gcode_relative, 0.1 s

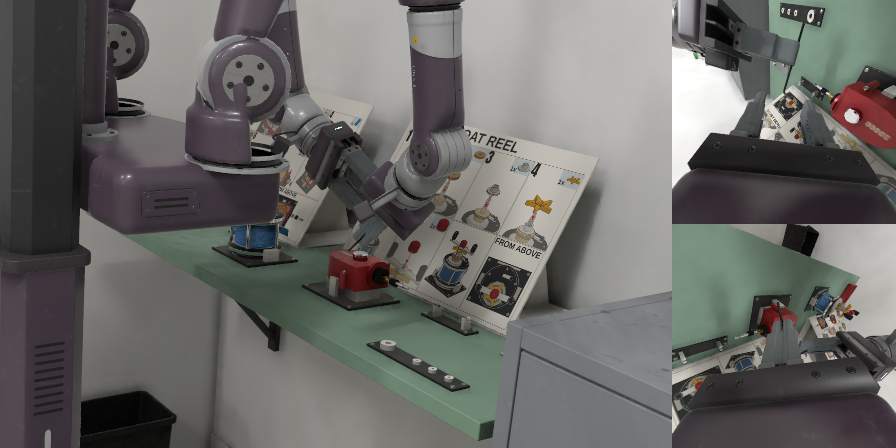R 320 -138 138, 10 72 -69, -48 64 60, 2. L 368 -84 175, 18 -83 -53, 12 55 -83, 50. Base. Camera -615 -1272 511, 59 77 -24, 80 -59 8

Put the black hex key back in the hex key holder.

T1 G91 G1 X0.8 Y-0.1 Z-0.7 A-0.4 B0.2 C-0.5 S0.1
T2 G91 G1 X-1.3 Y6.9 Z3.4 A2.9 B0.6 C0.1 S50.3
